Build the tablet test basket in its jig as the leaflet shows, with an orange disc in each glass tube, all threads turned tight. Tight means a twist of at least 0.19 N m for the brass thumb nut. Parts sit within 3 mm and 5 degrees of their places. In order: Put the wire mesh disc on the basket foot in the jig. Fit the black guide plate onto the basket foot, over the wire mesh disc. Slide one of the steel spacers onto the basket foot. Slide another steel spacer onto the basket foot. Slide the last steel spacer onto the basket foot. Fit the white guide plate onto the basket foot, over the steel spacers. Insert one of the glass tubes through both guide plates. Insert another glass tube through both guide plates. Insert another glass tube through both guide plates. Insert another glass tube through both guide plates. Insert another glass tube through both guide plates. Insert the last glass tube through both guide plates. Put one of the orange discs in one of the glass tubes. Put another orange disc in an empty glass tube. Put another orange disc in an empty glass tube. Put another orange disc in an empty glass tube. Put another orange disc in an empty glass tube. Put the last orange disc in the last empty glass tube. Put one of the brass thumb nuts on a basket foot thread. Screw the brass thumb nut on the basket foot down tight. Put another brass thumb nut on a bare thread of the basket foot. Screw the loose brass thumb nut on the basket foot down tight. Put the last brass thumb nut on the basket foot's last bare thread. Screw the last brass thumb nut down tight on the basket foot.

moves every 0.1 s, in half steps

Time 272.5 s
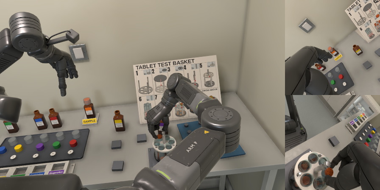C531 R500654426500600501407500463008t514530624i515562625m506544570r490540562l479540556e540600365 L432579411500600500498500400096t515512623i521394624m504394625r487393622l472396602e361567383

hold
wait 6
Rt501501500i500499500
Rt500499500i500501500
hold
Rt500498500i500501500
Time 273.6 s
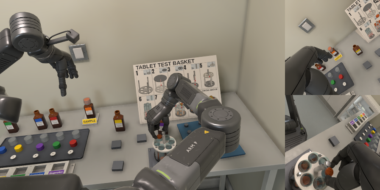C531 R500654426500600501407500463009t514530624i515563626m506544570r490540562l479540556e540600365 L433579411500600500498500400096t515512623i521394624m504394625r487393622l472396602e361567383

Rt501497500i500502500
Rt501495501i500504500
Rt501494501
Rt501493501
hold
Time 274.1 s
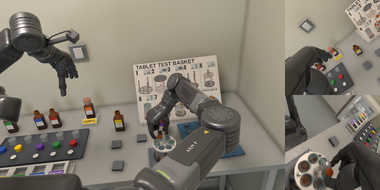C531 R500654426500600501407500463013t514527624i516567626m506544570r490540562l479540556e540600365 L433579411500600500498500400096t515512623i521394624m504394625r487393622l472396602e361567383

Rt500494501
R502504497t500494501
R502494497t500493501
R501490498
Rt501498500i500501499m500500501
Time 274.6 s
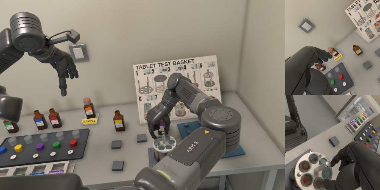C531 R500654426500600500407500463020t514521625i516567626m506544570r490540562l479540556e540600365 L433579411500600500498500400096t515512623i521394624m504394625r487393622l472396602e361567383

Rt501504500i500501500m500500502r500500502l500500502
hold
R498496496t500505500m500500502
Rm500500502r500500502l500500501
Rl500500501
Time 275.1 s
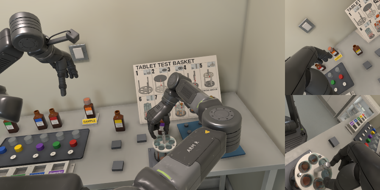C531 R500653426499600500407499463015t515526625i516568626m506544573r490540565l479539559e540600365 L433579411500600500498500400096t515512623i521394624m504394625r487393622l472396602e361567383

R498496499m500500502
R497486498m500500501
R497480498
R497484498
R498492499
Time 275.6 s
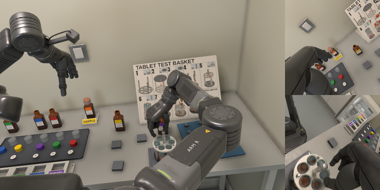C531 R500651426499600500407499463015t515526625i516568626m506544574r490540566l478539559e540599365 L433579411500600500498500400096t515512623i521394624m504394625r487393622l472396602e361567383

hold
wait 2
Rt500498500i500502500m500500501
Rt500490501i501512502m499501513
Rt500476501i501525501m498516537
Rt500468499i505529499m497540547
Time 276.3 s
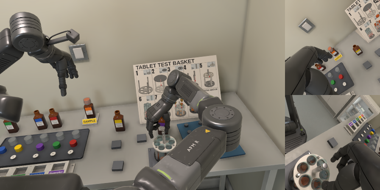C531 R500651426499600500407499463042t515511626i516586628m505549600r490540566l478539559e540599365 L433579411500600500498500400096t515512623i521394624m504394625r487393622l472396602e361567383

Rt500471497i504524497m499555536
Ri507515497m502548515
Rm503528502
hold
hold
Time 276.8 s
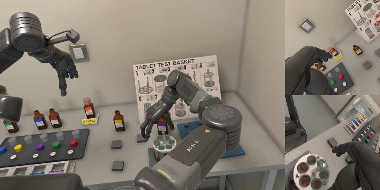C531 R500651426499600500407499463096t515488623i524606624m507606625r490540566l478539559e540599365 L433579411500600500498500400096t515512623i521394624m504394625r487393622l472396602e361567383

hold
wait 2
R501470498500502500500t500510501i500491501m500494500e501482498
R510442500500508500500t500516501i500486501m500488500e505472496
R529432504500518500500t500516501i500486500m500487500e512472487
R549444508500530500500t500513500i500488500m500487500e519476477
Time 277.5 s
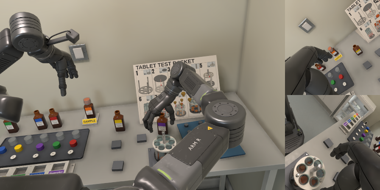C531 R504641427499600500404499471074t515503624i524591625m507594625r490540566l478539559e541595363 L432579411500600500498500400096t515512623i521394624m504394625r487393622l472396602e361567383

R562462510500538500500t500513500i500488500m500487500e523484475
R563478511500540500500t500514500i500487500m500488500
R563490511501540498500t500513500i500488500m500488500
R561496512501538498500t500504500i500495500m500489500
R562502510500538500500t500502500i500495500m500495500
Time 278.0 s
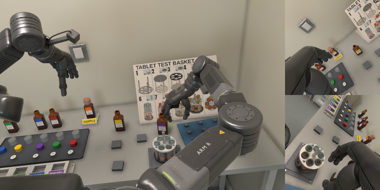C531 R521637430499600500400499506042t515519624i524575625m506575625r490540566l478539559e547593357 L433579411500600500498500400096t515512623i521394624m504394625r487393622l472396602e361567383

R563504511500540500500t500502500m500496500
R563508511501540498500t500501500i500499500m500499500
R562512510501540498500t500502500i500499500r500500499l501500499
R562514510500540500500t501500500r500500501l500500501
R563516511500540500500t500502500i500498500m500499500r500500499l500500499e510502483
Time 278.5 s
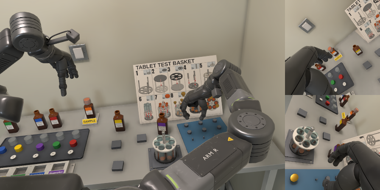C531 R538641433499600500409499541038t515520624i524573625m506573625r490540566l479539559e551595351 L433579411500600500498500400096t515512623i521394624m504394625r487393622l472396602e361567383

R562520510501538498500t500501500i500499500r500500501l500500501e510502490
R562522510501538498500t500503500r500500499l500500499e508504489
R563526511501540498500t500501500r500500501l500500501
R563530511500540500500
R563534511500540500500t500499500
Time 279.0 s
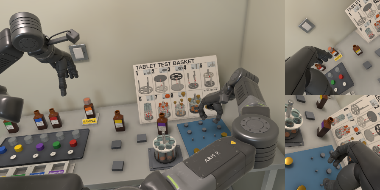C531 R555648437499600500428500570035t515522624i524572625m506572625r490540566l478539560e553596348 L433579411500600500498500400096t515512623i521394624m504394625r487393622l472396602e361567383

R561538512501540498500
R562548510501540498500
R560556509501538498500
R546560508500528500500
R528556505501518498500
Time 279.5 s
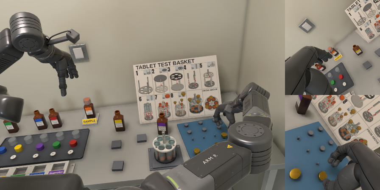C531 R569662439499600500453500588036t515521624i524572625m506572625r490540566l478539560e552602350 L433579411500600500498500400096t515512623i521394624m504394625r487393622l472396602e361567383

R510536503501510498500
R504512498
hold
hold
hold
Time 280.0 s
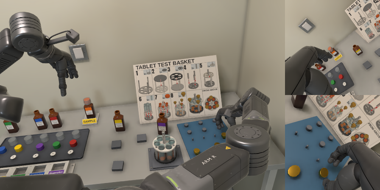C531 R571666440500600500455500589036t515521624i524572625m506572625r490540566l478539560e551605351 L433579411500600500498500400096t515512623i521394624m504394625r487393622l472396602e361567383

R494510498
R491522499
R493528500
R496524499
R497514498
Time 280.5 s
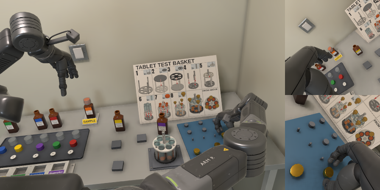C531 R570672440500600500455500589036t515521624i524572625m506572625r490540566l478539560e550607352 L433579411500600500498500400096t515512623i521394624m504394625r487393622l472396602e361567383

hold
hold
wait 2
R497498498t500503500i500498500m500498500
Rt500505500i500495500m500496500
Rm500496500
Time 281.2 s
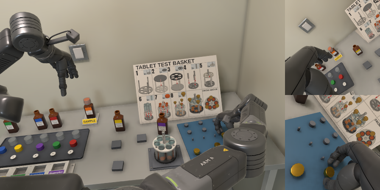C531 R570672440500600500455500589030t515525624i524569625m506570625r490540566l478539560e550608352 L433579411500600500498500400096t515512623i521394624m504394625r487393622l472396602e361567383

Rt500504500i500495500m500496500
Rt500504500i500495500m500496500
Rt500504500i500495500m500496500
Rt500504500i500495500m500496500
Rt500504500i500495500m500496500
